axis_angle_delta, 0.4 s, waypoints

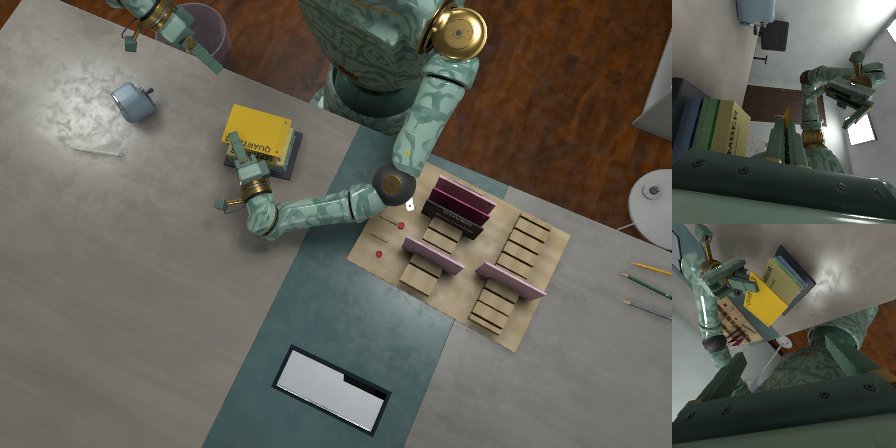R 415 -189 985, -12 62 -77, -28 -77 -57, 110. L 501 -79 870, -51 -86 5, -7 10 99, 3. Base. Camera 765 429 1991, -20 -17 -96, -59 81 -2

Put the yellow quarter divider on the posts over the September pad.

right position: 0.0 0.0 0.0
left position: 0.0 0.0 -1.1; rotation: 0.49 -0.09 0.87 0.1; gripper: 0.0
base: 0.0 0.0 0.0
